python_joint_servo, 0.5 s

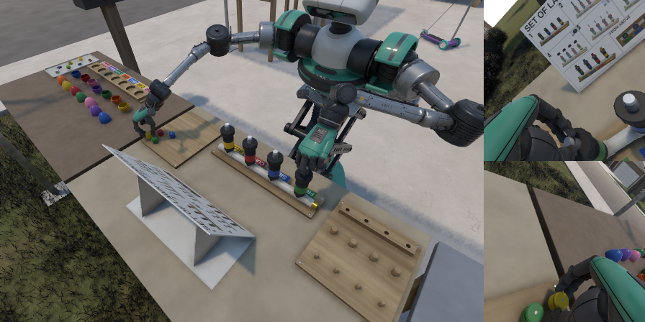R joints 105 47 -112 56 -113 57 -112, 690 -475 30, -1 -1 -100, 69 -72 0, 18, tips 14 30 125, 24 64 125, 6 63 125, -10 40 62, -21 40 56. L joints 94 58 -71 119 60 -85 57, 532 184 160, -1 4 -100, -100 0 1, 9, tips 16 -32 125, 24 -56 126, 6 -57 126, -10 -41 61, -21 -40 55. Torso joints 180. Base. Camera 991 375 699, -48 -48 -73, -67 74 -3
right.servo_j([1.838, 0.826, -1.947, 0.983, -1.971, 0.999, -1.954])
right.gripper.move(0.018)
right.move_thumb(0.014, 0.030, 0.125)
right.move_index(0.024, 0.064, 0.125)
right.move_middle(0.006, 0.063, 0.125)
right.move_ring(-0.010, 0.040, 0.062)
right.move_little(-0.021, 0.040, 0.056)
left.servo_j([1.641, 1.019, -1.240, 2.080, 1.053, -1.488, 1.002])
left.gripper.move(0.009)
left.move_thumb(0.016, -0.032, 0.125)
left.move_index(0.024, -0.056, 0.126)
left.move_middle(0.006, -0.057, 0.126)
left.move_ring(-0.010, -0.041, 0.061)
left.move_little(-0.021, -0.040, 0.055)
torso.move(0.180)
base.move(0.000, 0.000, 0.000)

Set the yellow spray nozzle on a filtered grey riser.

right.servo_j([2.013, 0.932, -1.979, 1.262, -1.978, 1.100, -1.965])
right.gripper.move(0.003)
right.move_thumb(0.016, 0.037, 0.123)
right.move_index(0.023, 0.060, 0.125)
right.move_middle(0.006, 0.062, 0.125)
right.move_ring(-0.010, 0.041, 0.061)
right.move_little(-0.021, 0.041, 0.055)
left.servo_j([1.655, 1.014, -1.229, 2.074, 1.068, -1.503, 0.994])
left.gripper.move(0.024)
left.move_thumb(0.015, -0.024, 0.125)
left.move_index(0.024, -0.067, 0.125)
left.move_middle(0.007, -0.068, 0.126)
left.move_ring(-0.010, -0.041, 0.062)
left.move_little(-0.021, -0.040, 0.056)
